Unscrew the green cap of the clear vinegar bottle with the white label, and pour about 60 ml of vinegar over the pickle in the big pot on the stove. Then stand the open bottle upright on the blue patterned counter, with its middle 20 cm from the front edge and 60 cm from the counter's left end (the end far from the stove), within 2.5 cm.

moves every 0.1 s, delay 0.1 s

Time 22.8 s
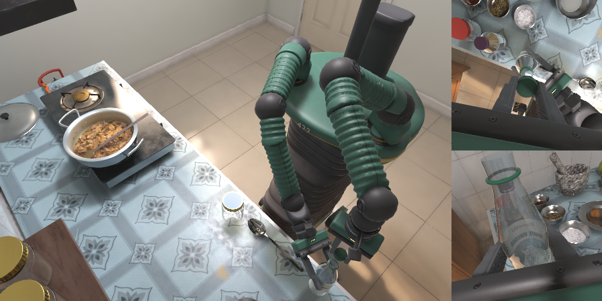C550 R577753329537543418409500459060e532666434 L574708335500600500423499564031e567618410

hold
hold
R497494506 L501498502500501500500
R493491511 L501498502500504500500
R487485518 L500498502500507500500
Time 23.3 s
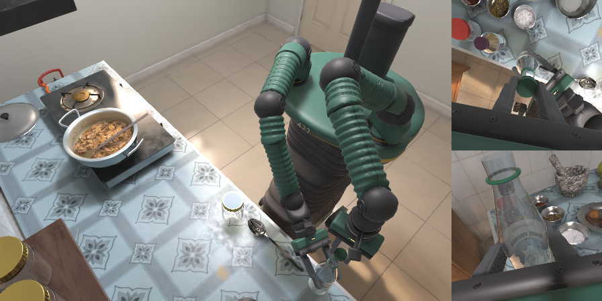C550 R576751330537543417409500459060e531664435 L574708335500600501424499565031e567618410

R482480524 L500499502499510500500
R476474529499502500500 L500499502499513500500
R472470533500503500500 L500499502500515500500
R471466535500505500500 L500499502500515500500
R469465535500507500500 L500499502499515500500
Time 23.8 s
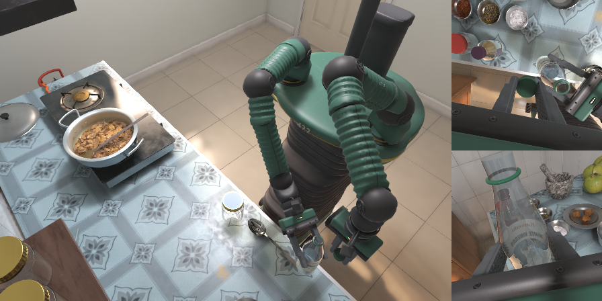C550 R564740343534543416407500462060e522649441 L574709335500600501440499580031e568617409

R467466534500508500500 L500499502499516500500
R464467532500509500500 L500499502500516500500e501500498
R459472530500510500500 L500502502500516500500
R455476528499511500500 L500505502500516500500
R451479526499511500500 L500511502500515500500
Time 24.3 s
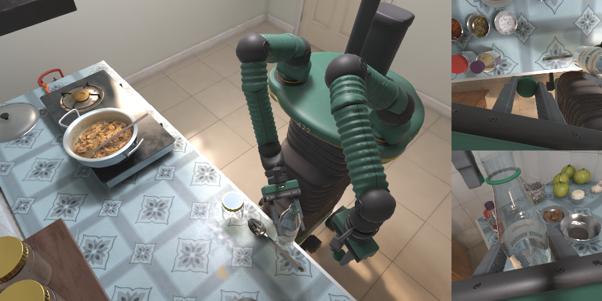C550 R545724359520543412403500478060e517628453 L574710335500600500465500594031e569615409

R448482526500511500500 L500516502500515500500
R447483525500512500500 L500521503500516500500
R447483526499512499500 L499524503499516500500
R447483526499512500500e491487527 L499526503499516501500
R447483526500512500500 L499526503499516501500
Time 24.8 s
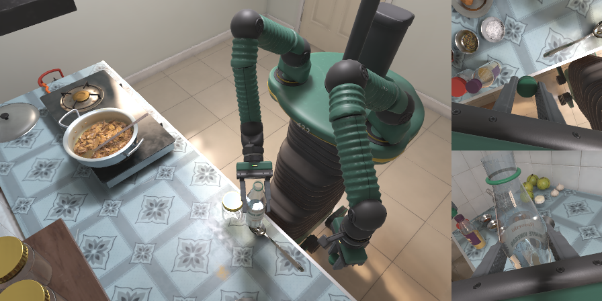C550 R518716372502543410400500498060e513617467 L573721335501600500493500600031e569617406

R448483525500511500500 L500526503500516500500
R448484525500511500500 L500526503500516500500
R448486526500512500500 L499527503499516500500e495513491
R447487526500512500500 L499527503499516500500e495513491
R447490527499511501500 L500526503500516500500e497513489
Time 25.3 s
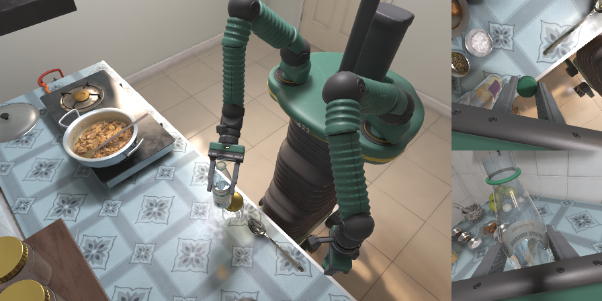C550 R490709385483543411402500519060e511610480 L573736336501600500523500597031e568622401

R447492527499511501500 L499525502500516501500e498513488
R447493527500511500500 L499526502500516501500
R446493527500512500500 L499526503499516501500
R447493527500512501500 L500527503499516500500
R448493527500511501500 L500526503500516500500
